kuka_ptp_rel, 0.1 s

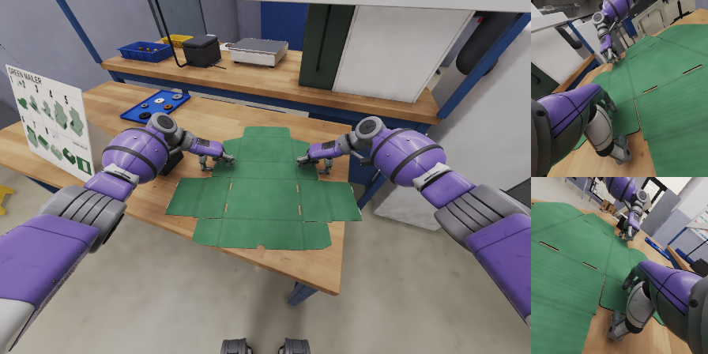R joints 82 35 -53 59 100 -66 -71, 598 -164 1, 3 14 -99, 24 96 14, 30, tips 16 16 107, 16 78 108, 6 43 74, -10 40 66. L joints 80 25 -34 49 85 -78 -78, 610 165 1, 3 -14 -99, -18 97 -14, 31, tips 16 -16 107, 16 -78 107, 6 -44 74, -10 -40 66. Torso joints 401. Base. Head 0 50. Camera 174 0 476, 64 0 -77, 0 -100 0

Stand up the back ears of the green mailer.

R: PTP_REL {A1 -0.01, A2 -0.04, A3 -0.01, A4 0.16, A5 -0.08, A6 0.06, A7 0.20}
R: GRIP(30.4)
L: PTP_REL {A1 -0.07, A2 -0.11, A3 -0.06, A4 0.24, A5 -0.11, A6 0.12, A7 0.28}
L: GRIP(30.8)
